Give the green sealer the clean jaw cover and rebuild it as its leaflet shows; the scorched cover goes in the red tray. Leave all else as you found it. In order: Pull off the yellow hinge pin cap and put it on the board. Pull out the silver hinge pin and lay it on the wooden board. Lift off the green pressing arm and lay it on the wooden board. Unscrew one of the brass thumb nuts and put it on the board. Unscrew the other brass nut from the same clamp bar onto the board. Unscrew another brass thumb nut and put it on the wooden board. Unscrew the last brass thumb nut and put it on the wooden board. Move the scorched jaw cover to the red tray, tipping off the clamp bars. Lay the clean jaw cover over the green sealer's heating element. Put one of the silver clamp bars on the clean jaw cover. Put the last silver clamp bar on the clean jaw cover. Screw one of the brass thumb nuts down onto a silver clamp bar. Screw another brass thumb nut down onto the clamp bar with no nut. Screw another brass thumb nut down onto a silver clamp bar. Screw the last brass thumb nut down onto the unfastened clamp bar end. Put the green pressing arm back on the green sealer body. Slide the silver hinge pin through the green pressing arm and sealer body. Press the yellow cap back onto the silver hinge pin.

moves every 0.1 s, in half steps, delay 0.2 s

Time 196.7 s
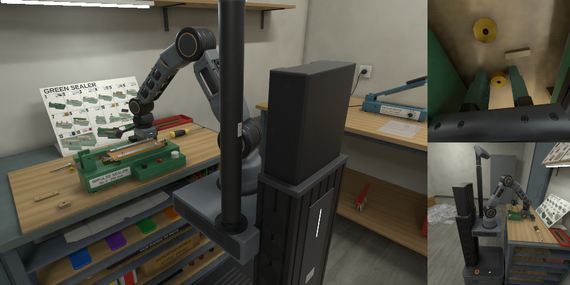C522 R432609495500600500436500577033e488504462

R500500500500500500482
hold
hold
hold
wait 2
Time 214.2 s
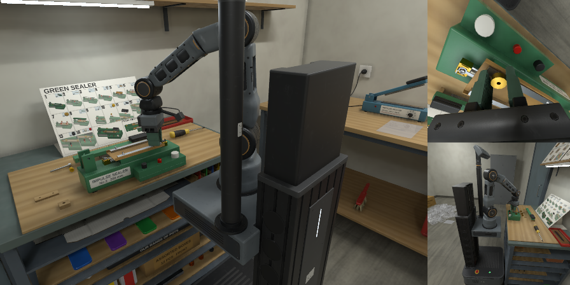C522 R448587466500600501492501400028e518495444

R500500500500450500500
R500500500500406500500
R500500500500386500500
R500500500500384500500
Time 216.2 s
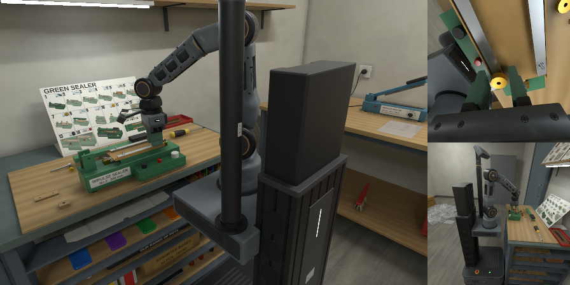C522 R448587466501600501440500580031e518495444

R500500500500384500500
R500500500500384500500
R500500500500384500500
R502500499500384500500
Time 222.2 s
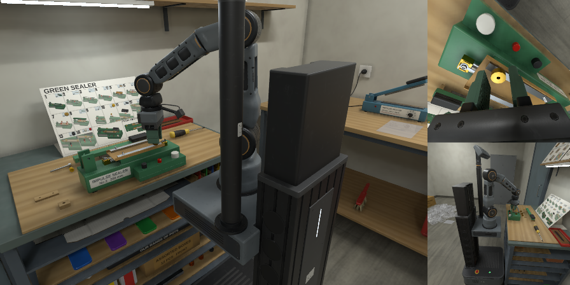C522 R448583466500600500497500400031e520495443

R479426508500400500500
R467436510500398500500
R453450512502398499505
R437468519502398499500
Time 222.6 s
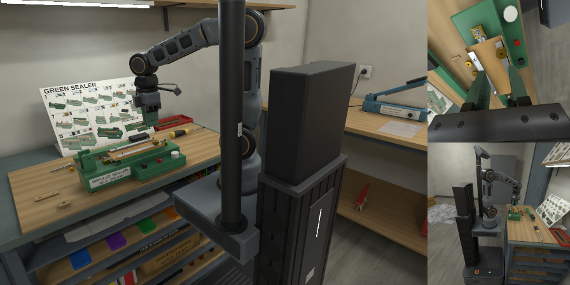C522 R445567467499600500559500419031e523495442

R425486522500398500503
R423506523500398500500
R429522521500398500500
R439538518500398500500
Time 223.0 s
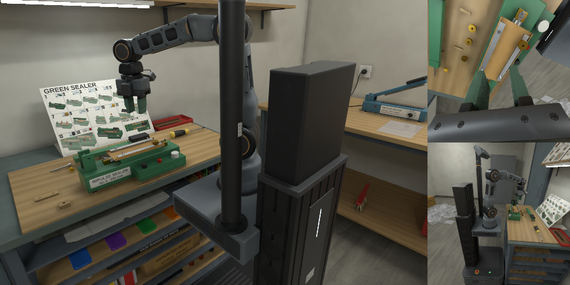C522 R434559470500600500597500475034e512495446

R448550515501398502500
R458558513501398502500
R467564510501398502503
R473572508501396502500
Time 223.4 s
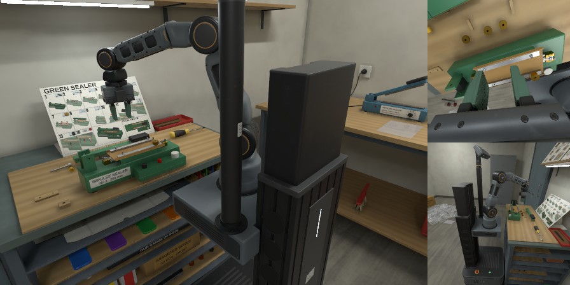C522 R418566475501600500581500559036e497499450

R479576506501396502500
R483582505501398502500
R489582505500402500500
R495576504502414499497
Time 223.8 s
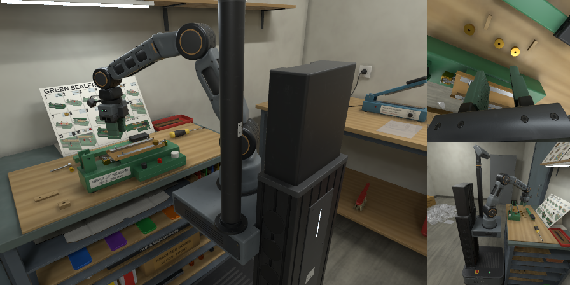C522 R411582477500600500514500599034e487503453

R496564501501430502500
R498548501501446502500
R500534500500462500500
R502516499500482500500
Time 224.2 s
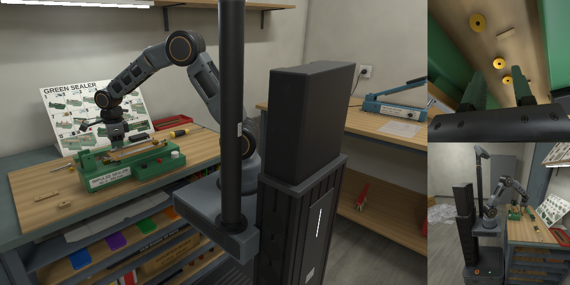C522 R410597477501600500455500590039e480507456

R500504500
hold
hold
hold
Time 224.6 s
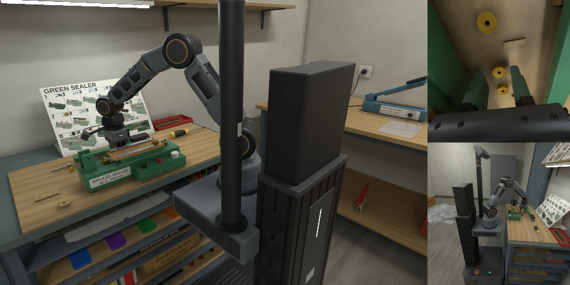C522 R410603477500600500436500577036e478508456

hold
R501512502500500500497
R501524502
R502528501500500500507
R502526499
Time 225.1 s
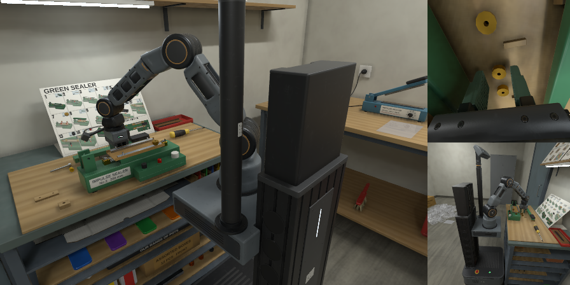C522 R410605477500600500436500577036e478509456

R500516500
hold
hold
R500498500500500500482
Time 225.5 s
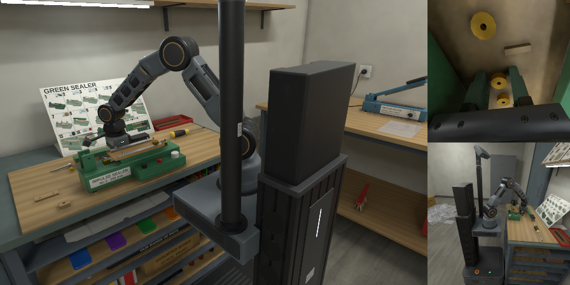C522 R410610477500600500436500577033e476510457

hold
R500500500
hold
hold
hold
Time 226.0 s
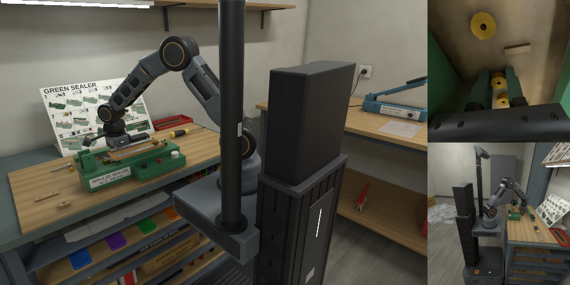C522 R410610477500600500436500577023e476510457

hold
R500500500500500500490
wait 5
R500486500500492500500
R500468500500478500500
R501446498500452500500
R502428493500426500500
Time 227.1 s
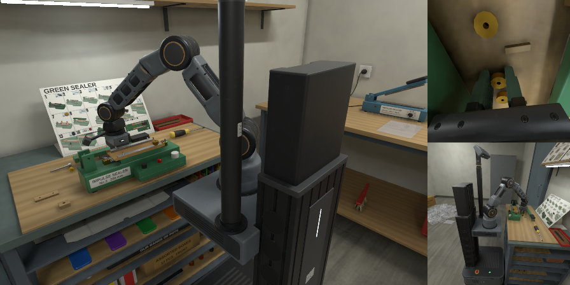C522 R410607477500600500432500574022e476510457

R504414486500410500500
R506410479500400500500
R509414468500394500500
R512422455500394500500
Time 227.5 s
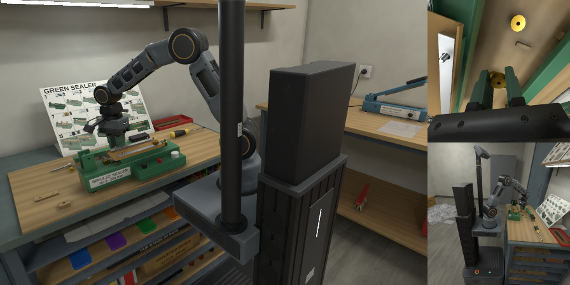C522 R410591475500600500403500523022e483505454

R515436445500394500500
R518458440500396500500
R513496452500404500500
R507530473500414500500
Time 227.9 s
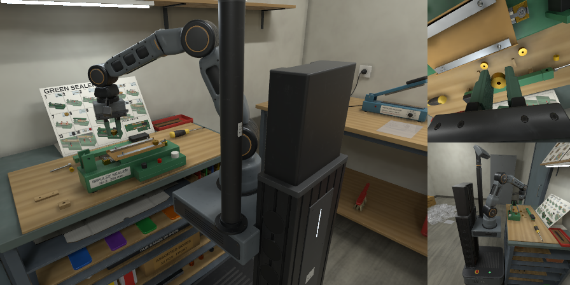C522 R413576466500600501411500454022e492500449

R503538489499438498500
R501528496500462500500
R500514500500482500500
hold
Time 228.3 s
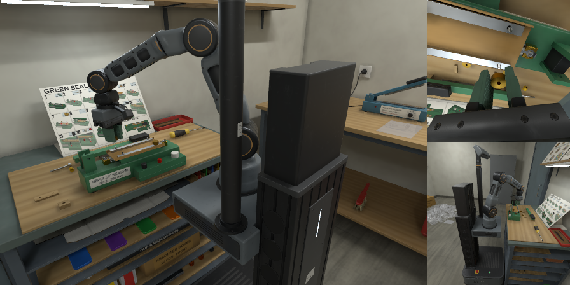C522 R415579459500600500456501410022e493500447

R500500500
hold
R500502500
R500512500
R500522500499500502500
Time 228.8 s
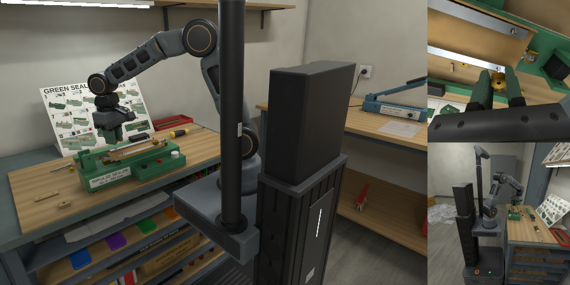C522 R415581459500600500463501407022e493500447

R500522500
R502518499500500500500
R500510500
R500504500
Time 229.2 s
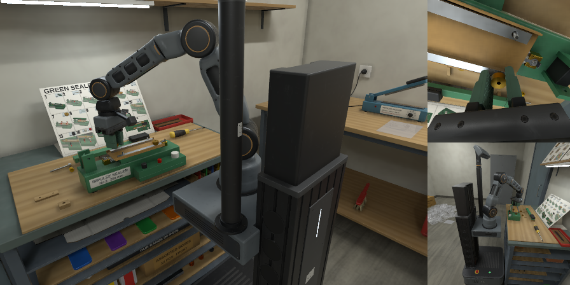C522 R415586459500600500463500407022e492500448

hold
hold
R500502500500548500500
R500502500500598500500
R500502500500616500500
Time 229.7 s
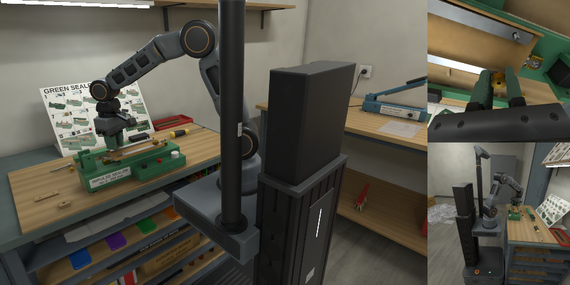C522 R415586459500600500463500407022e491501448

R500502500500618500500
R500502500500618500500
R500502500498618501500
R502502499498618501500
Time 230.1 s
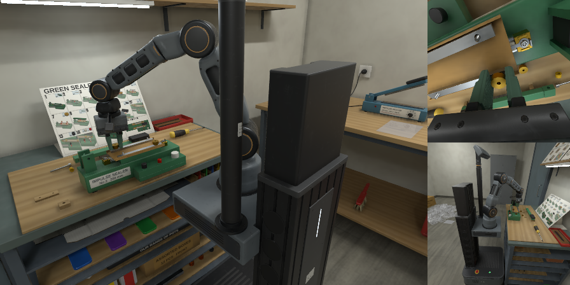C522 R415586459500600501407500463022e491501448

R502502499500618500500
R502502499499618498500
R502502499498618499500
R502502499498618501500
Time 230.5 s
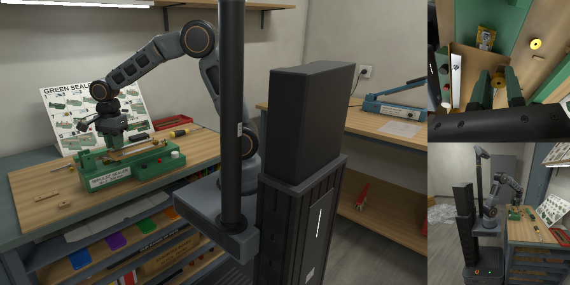C522 R415586459500600501408499539022e491501448

R502502499499618498500
R502502499499616498500
R502502499498616501500
R502502499498618501500
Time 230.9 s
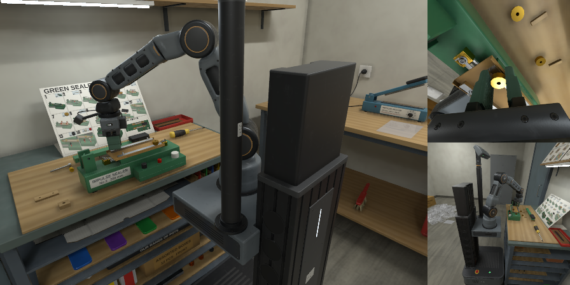C522 R415586459500600501485499599022e491501448

R502502499498618499500
R502502499498618499500
R502502499499618498500
R502502499500616500500
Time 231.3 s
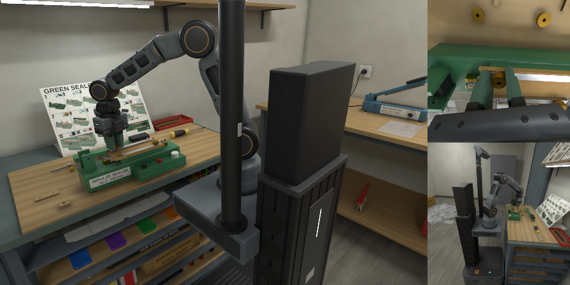C522 R415586459500600501559499581022e491501448

R502502499500616500500
R502502499498616501500
R502502499498616501500
R502500499499616498500
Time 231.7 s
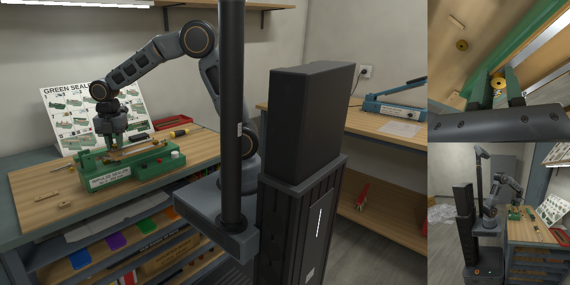C522 R415586459500600501600500493022e491501448

R502500499499616498500
R502500499500618500500
R502500499500610500514
R500500500500566500509
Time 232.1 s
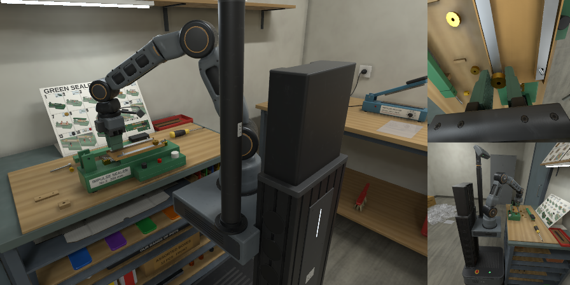C522 R415586459500600500557500418022e491501448

R500500500500522500500
hold
hold
R500500500
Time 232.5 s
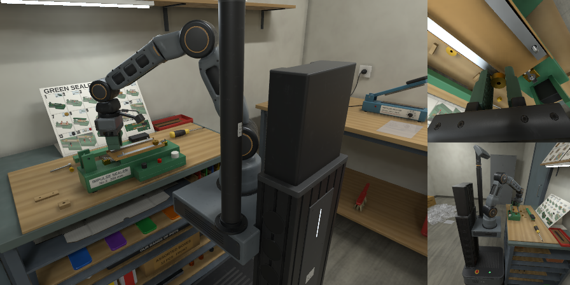C522 R415586459500600500507500400022e491501448

R500500500498490501500
R500500500500450500500
R500500500500406500500
R500500500500388500500
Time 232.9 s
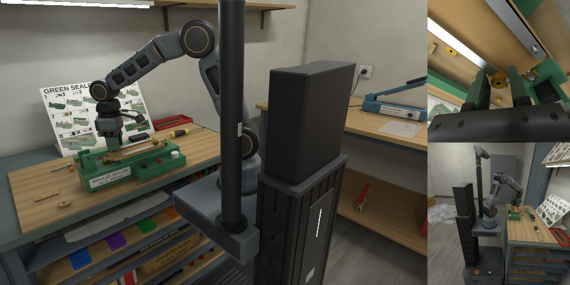C522 R415586459500600500510500401031e491501448

R500500500500384500500
R500500500500382500500
R500500500500384500500
R500500500500384500500
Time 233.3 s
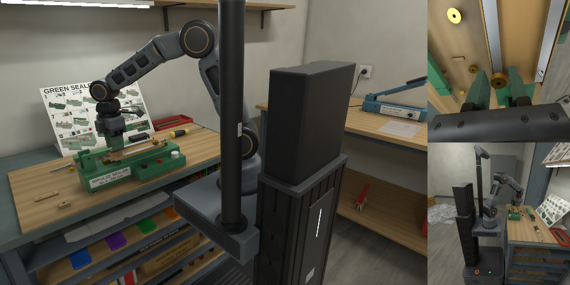C522 R415586459500600500571500429031e491501448

R500500500500384500500
R500500500500384500500
R500500500500384500500
R500500500500384500500
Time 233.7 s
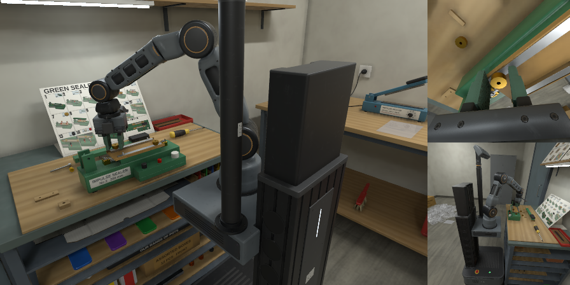C522 R415586459501600500597499522031e491501448

R500500500500384500500
R501500502500384500500
R502500501500382500500
R500500500500382500500
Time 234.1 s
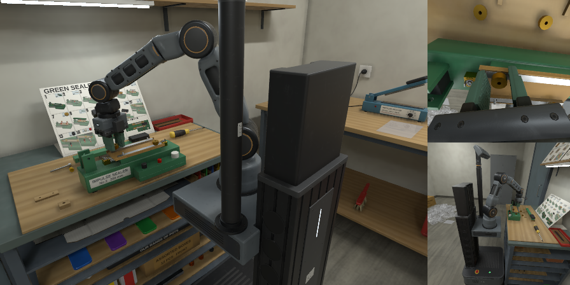C522 R415586459501600501543499590031e491501448

R500500500500384500500
R500500500500384500500
R500498500500384500500
R500498500500384500500
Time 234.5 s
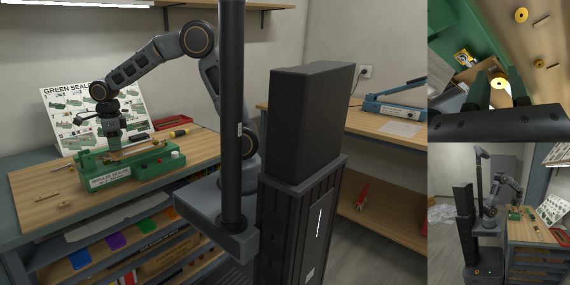C522 R415587459501600501456500590031e491501448

R500500500500392500483
R500500500500434500500
R500500500500478500500
hold
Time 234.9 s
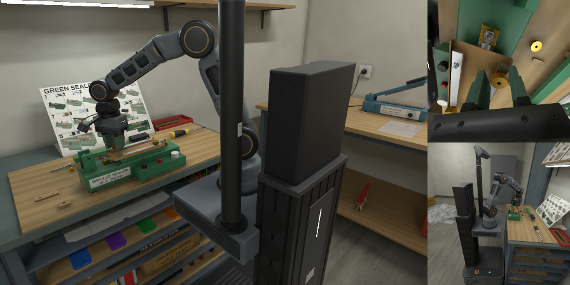C522 R415586459500600501403500524031e491501448

hold
hold
R502500499500508500500
R502500499500550500490
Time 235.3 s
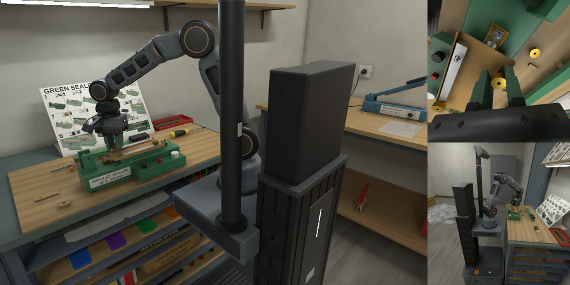C522 R415586459500600501401500514022e491501448

R502500499500594500500
R502500499500614500500
R502500499500618500500
R502500499500618500500
